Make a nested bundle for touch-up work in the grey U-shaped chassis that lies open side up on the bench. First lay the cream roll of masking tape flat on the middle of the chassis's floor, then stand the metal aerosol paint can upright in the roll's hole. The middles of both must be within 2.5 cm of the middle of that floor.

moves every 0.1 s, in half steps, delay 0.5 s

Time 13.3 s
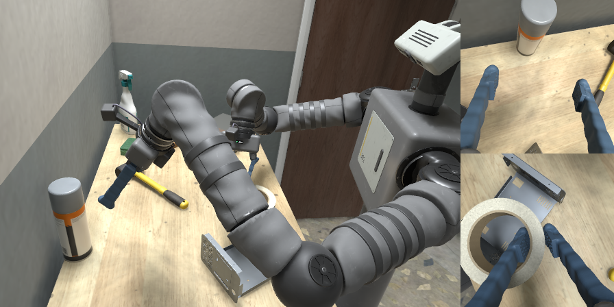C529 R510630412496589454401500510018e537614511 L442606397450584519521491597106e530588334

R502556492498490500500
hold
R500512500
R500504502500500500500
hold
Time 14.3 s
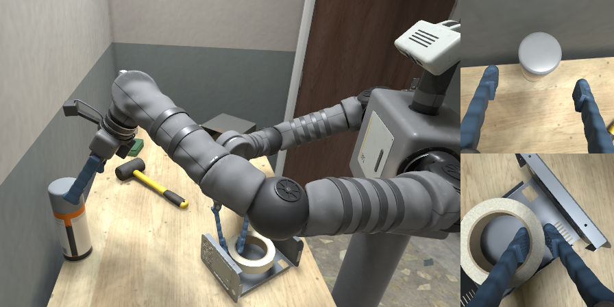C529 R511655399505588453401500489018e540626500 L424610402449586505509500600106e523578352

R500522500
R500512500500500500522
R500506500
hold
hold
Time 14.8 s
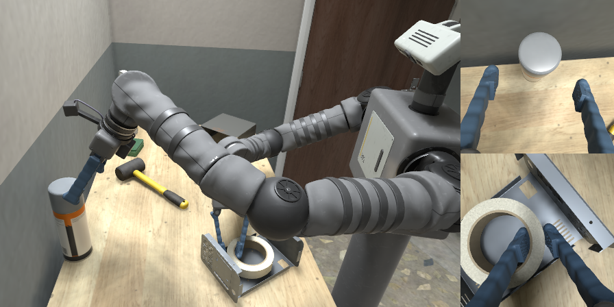C529 R511660399505588453401500489018e542629501 L424610402449586505509500600106e523579352

hold
hold
hold
hold
R500480506 L488522501
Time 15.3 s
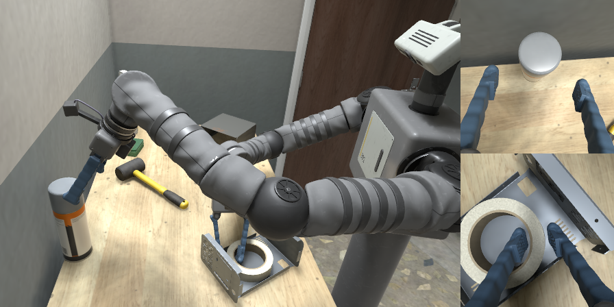C529 R511662399505588453401500489040e542630501 L424610402449586505509500600106e523579352

R499456514500502500500 L474546501
R498426530502508500500e483466523 L458580502
R496406546502516500500e482460535 L446600503
R502402566502522500500e487462553 L442608501
R505408586502526500500e492466571 L446602503
R510426604502528500500e501476586 L458578502
R512442614502528500500e511486596 L472554502500498502460
R517462621502528500500 L484530499500498502460
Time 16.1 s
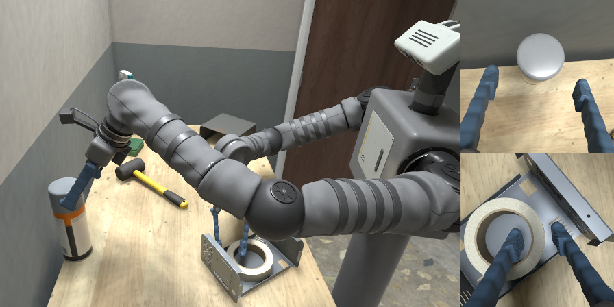C529 R511654402504588453400500492040e540625504 L420619402449586505509500600106e521584356

R519478627502528498500 L492514500500500502460
R521490629502528498500 L496504498500500500460
R521500625502528498500e548512604 L498502500500500500460
R518506605502522498500 L498502500500500500490
R514508581502516500500 L500502500500500500490
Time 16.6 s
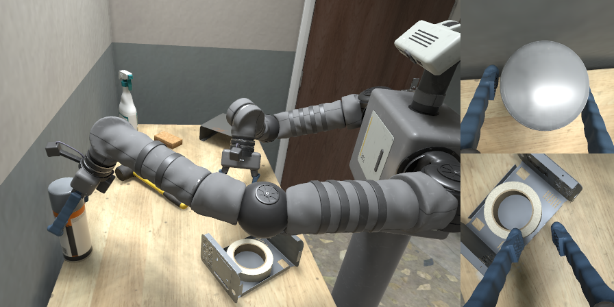C529 R512638418496589454400500509040e540621517 L411635403449586505509500600106e520590365

R509506550502510500500 L500502500500500500490
R505504524
R502502508502502498500
hold
hold
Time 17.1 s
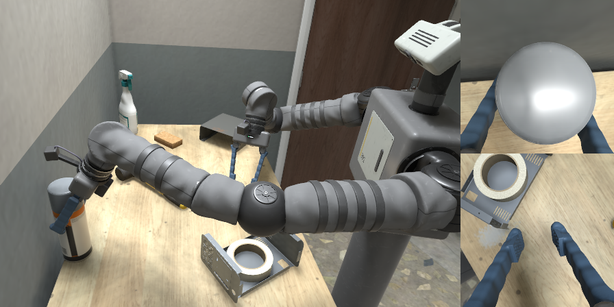C529 R517636445486589456404500529040e551623542 L410637403449586505509500600069e519591366

hold
hold
hold
L510480503500502500500
L522458507500506500500
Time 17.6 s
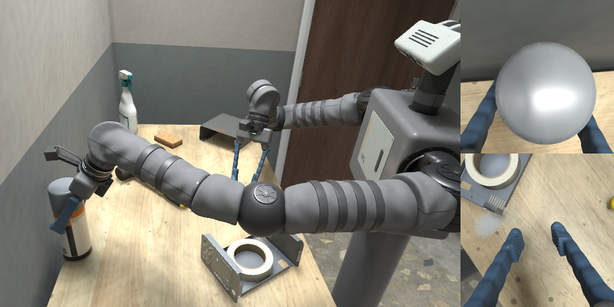C529 R518636450485589457405500532040e552622544 L410637403449586505509500600069e519591366

L545426510500516500500
L569406512500528500500
L591404511500536500500
L609412510500538500500
L623424509500540498500
L631436509500540498500
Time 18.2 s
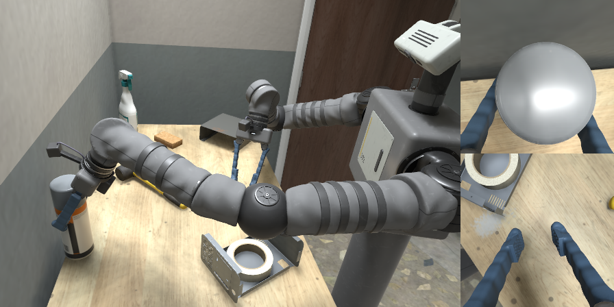C529 R518636450485589458405500532040e552622544 L413632404449586506512500599069e520589361

L637446507500540498500
L639456507500540498500
L642464504500540498500
L642470504500540498500
L644476502500540498500e554508429
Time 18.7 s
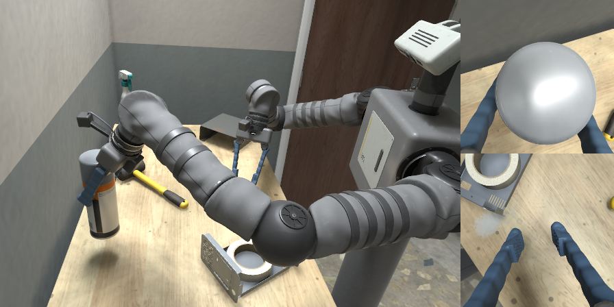C529 R518636450486589458405500532040e552622544 L435615405451585519537501593069e527584340

L644482502500542498500
L646488500500542498500
L646490500500542498500
L646496500500540498500
L646502500500540498500
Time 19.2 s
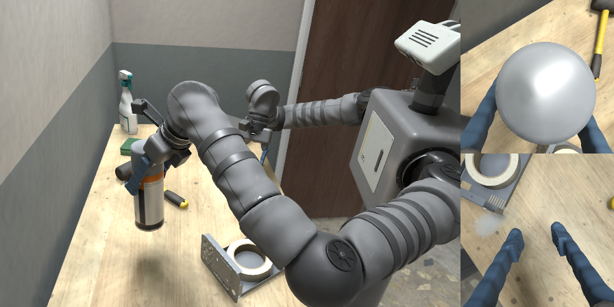C529 R518636450486589458405500532040e552622544 L464607405458585531561501579069e537583323

L646514500500540498500
L642524500500540498500
L632548501500540498500
L616568502500540498500
L584580501502532498500
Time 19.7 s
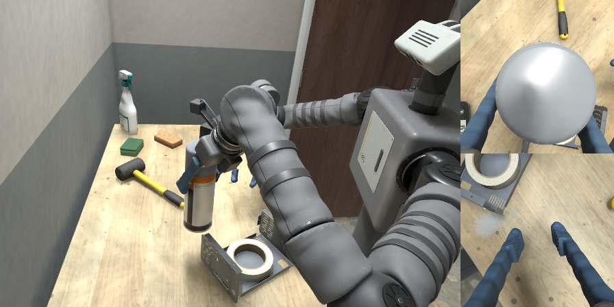C529 R518636450486589458405500532040e552622544 L491606404468585541579501561069e547584312

L552582501502522498500
L524564501
L510542499
hold
hold
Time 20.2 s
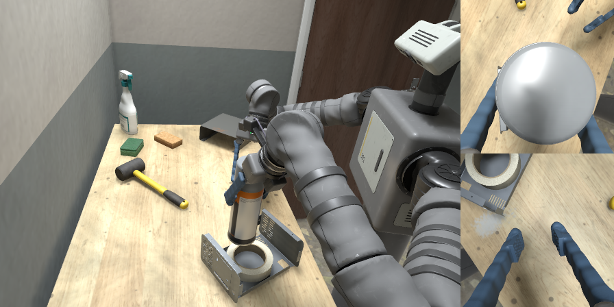C529 R518636450485589458405500532040e552622544 L519616404481586548594501535069e562589300

hold
L500500500
hold
hold
L500516498
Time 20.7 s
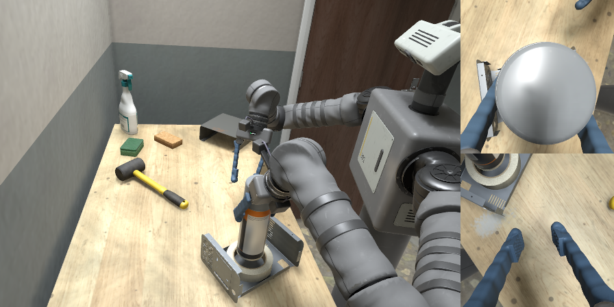C529 R518636450485589458405500532040e552622544 L522625404484585550595500530069e566592298

L502532496
L502546496
L502550498
L502546500
L502534500
L500520500
L500508500
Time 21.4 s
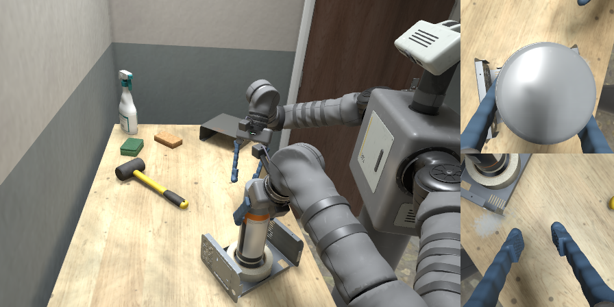C529 R518636450485589458405500532040e552622544 L522630403484585550595500531069e567593297

hold
hold
L500504500500500500527
hold
hold
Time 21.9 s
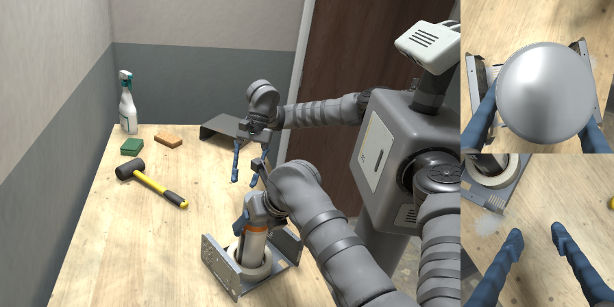C529 R518636450485589458405500532040e552622544 L523636403484585550595500531069e569595297

hold
hold
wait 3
L504486494
L507464482
L512434465
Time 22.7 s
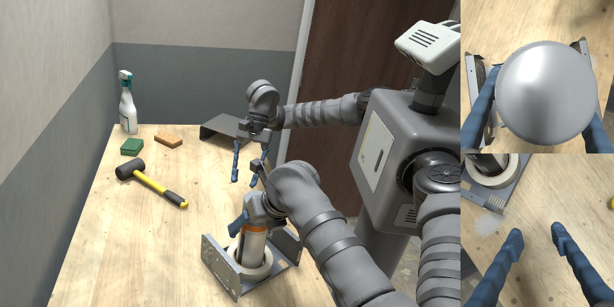C529 R518636450485589458405500532040e552622544 L523637403485585550595499531096e569595297

L517404451
L521384443
L523374439
L523382443
L519402451
L514430465
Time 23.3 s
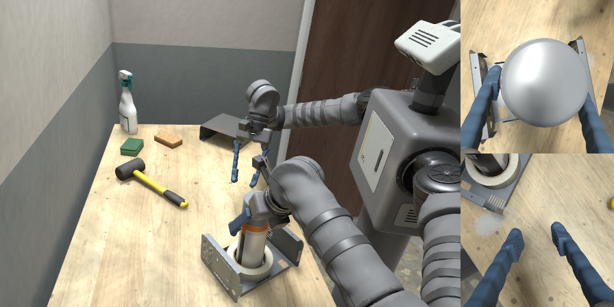C529 R518636450485589458405500532040e552622544 L523632401484585550595500531096e571593296

hold
hold
hold
hold
L500500500
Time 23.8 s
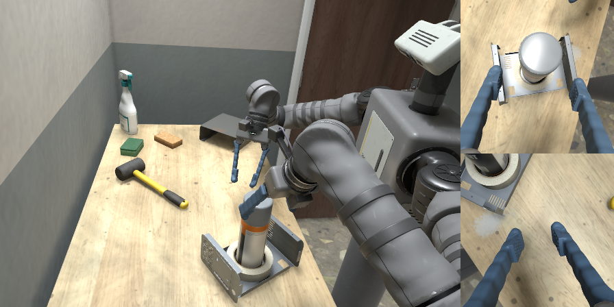C529 R518636450485589458405500532040e552622544 L527608389484585549595500531096e579585292

hold
hold
hold
hold
hold
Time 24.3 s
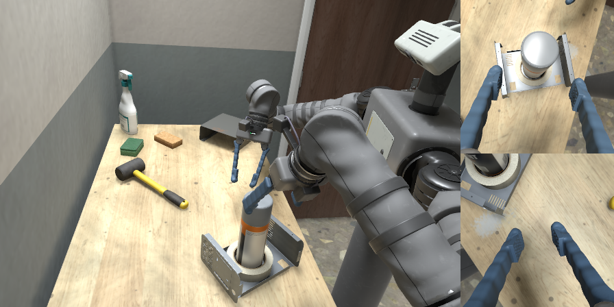C529 R518636450485589458405500532040e552622544 L528603386484585550595500531096e580584292

hold
hold
hold
hold
hold
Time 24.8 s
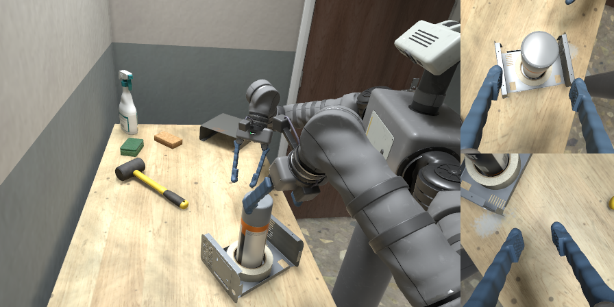C529 R518636450485589458405500532040e552622544 L528603386484585550595500531096e580584292

done
